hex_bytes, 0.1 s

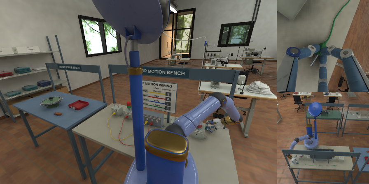R 571 723 891, -46 72 52, 41 -35 84, 7, tips 0 -16 145, 3 1 139, -13 8 145. Base. Camera 1604, -2 37 93, 100 5 0

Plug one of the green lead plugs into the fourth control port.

7F07F880B800800800FFF800800800800800800800800800800800800
